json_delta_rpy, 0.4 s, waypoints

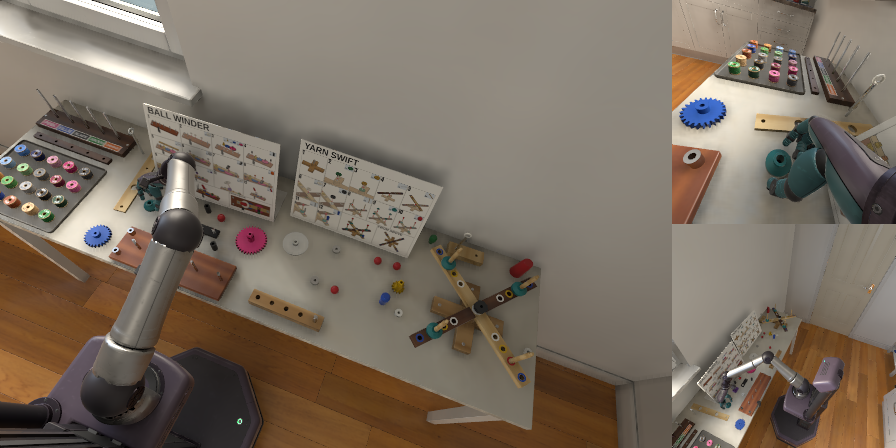R 551 319 21, -38 9 -92, 24 97 -1, 35, tips 15 12 124, 15 81 125, 6 44 74, -10 40 66, -22 39 59. Base. Camera 117 -389 1058, 50 10 -86, 35 -93 10

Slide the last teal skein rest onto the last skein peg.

{"arm": {"position": {"x": -0.4, "y": -0.7, "z": -9.3}, "rotation": {"roll": 0.0, "pitch": -0.1, "yaw": 0.0}, "grip": 0.30, "thumb": {"thumb_x": 0.2, "thumb_y": 5.0, "thumb_z": 0.0}, "index": {"index_x": 0.2, "index_y": -5.0, "index_z": 0.0}, "middle": {"middle_x": 0.0, "middle_y": -0.2, "middle_z": -0.7}, "ring": {"ring_x": -0.1, "ring_y": 0.1, "ring_z": -0.3}, "little": {"little_x": 0.2, "little_y": 0.0, "little_z": 0.0}}, "base": {"forward": -0.1, "left": 0.1, "turn_left": 0.0}}
